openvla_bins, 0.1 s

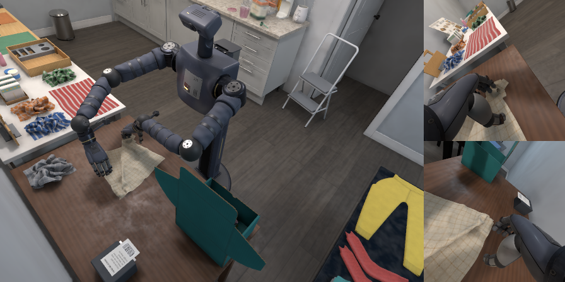R -493 117 1162, -9 69 72, 66 58 -47, 60, tips 15 9 124, 21 84 125, 4 84 126, -13 84 121, -28 87 109. L -415 -15 1369, -10 68 73, 83 46 -32, 63, tips 15 -9 124, 21 -91 126, 4 -84 126, -12 -94 121, -27 -87 109. Base. Camera 1057, 11 -70 -71

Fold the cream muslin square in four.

128 131 136 128 132 130 160 128 128 128 128 128 128 128 128 128 128 128 128 128 128 128 131 132 126 130 123 122 133 129 119 127 128 132 128 128 130 128 128 128 128 128 128 128 128 128 128
